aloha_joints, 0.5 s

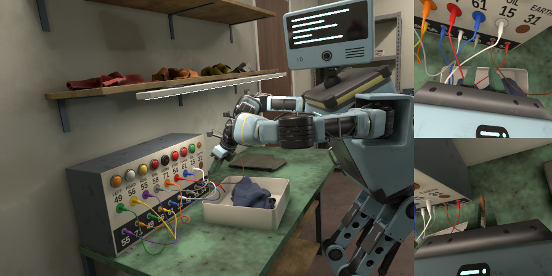R joints 121 25 -92 103 62 -100 106, 570 -134 219, 50 -29 -81, -51 -86 -1, 11. L joints 120 32 -97 96 72 -57 40, 622 79 183, 49 -29 -82, -52 -86 0, 27. Torso joints 423. Base. Camera 555 1253 560, 7 -98 -20, -99 -5 -10
[2.087, 0.556, -1.688, 1.674, 1.250, -0.995, 0.697, 0.25, 2.117, 0.440, -1.608, 1.798, 1.076, -1.738, 1.845, 0.10, 0.423, 0.000, 0.000, 0.000]

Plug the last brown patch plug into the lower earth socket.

[2.130, 0.828, -1.658, 1.848, 1.347, -1.030, 0.563, 0.25, 2.059, 0.129, -1.612, 1.450, 1.033, -1.706, 1.825, 0.00, 0.424, 0.000, 0.000, 0.000]
